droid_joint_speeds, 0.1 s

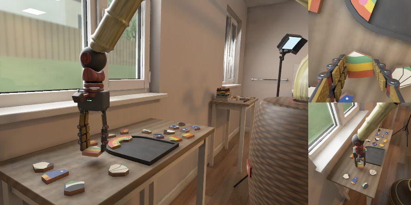R joints 0 38 28 78 0 35 87, 675 5 59, 1 -1 -100, -100 -7 -1, 53. Torso joints 314. Camera 296 576 289, 29 -95 -13, -96 -30 2

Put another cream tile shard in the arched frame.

[0.30, -0.19, 0.08, 0.22, 0.06, -0.08, 0.27, 0.64, 0.000]
